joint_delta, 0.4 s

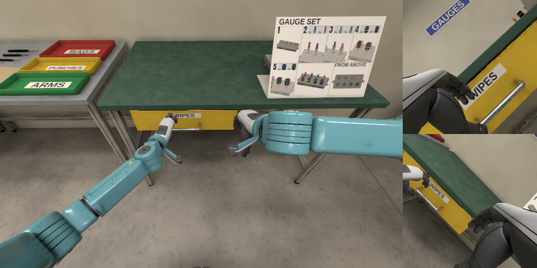R joints 85 42 -87 130 31 -85 83, 490 -116 922, 16 2 -99, 98 9 16, 81, tips 16 -1 125, 21 95 126, 4 95 126. L joints 36 18 -45 78 -39 -30 73, 661 118 779, 63 -9 -77, -76 11 -64, 49, tips 15 -15 124, 21 -79 125, 4 -80 125. Torso joints 260. Base. Head 0 49. Camera 166 0 1311, 66 0 -75, 0 -100 0

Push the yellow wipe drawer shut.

R500500500500500499500499t500500500i500500500m500500500 L489624455733704351380531t500516500i500485500m500486500 B500500500
